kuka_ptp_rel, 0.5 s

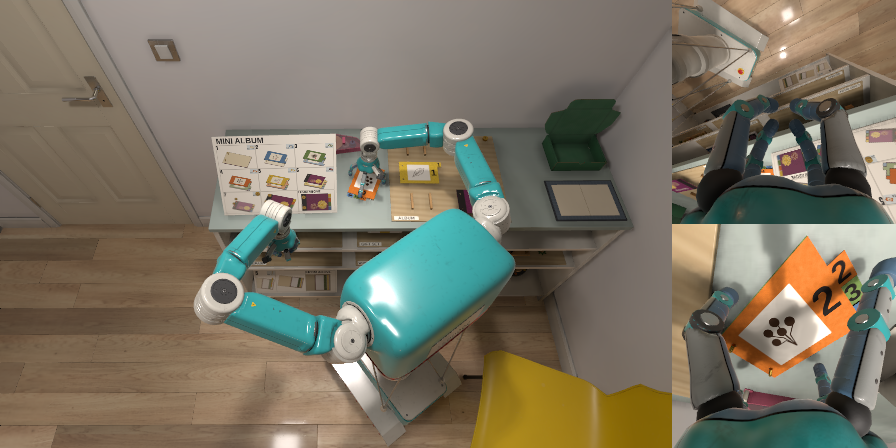R joints 80 48 -79 84 89 -80 17, 527 -219 28, -1 -1 -100, 82 58 -1, 118, tips 0 -66 123, 95 0 110, 0 66 123, -96 0 109. L joints -64 147 77 115 -66 74 137, 376 233 162, -1 0 -100, 25 97 0, 22, tips 0 18 123, 18 0 123, 0 -18 123, -18 0 123. Torso joints 378. Base. Camera -200 444 1327, 42 -29 -86, -59 -81 -1

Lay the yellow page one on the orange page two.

R: PTP_REL {A1 -1.11, A2 10.42, A3 2.45, A4 9.41, A5 1.55, A6 -1.63, A7 -28.61}
R: GRIP(116.9)
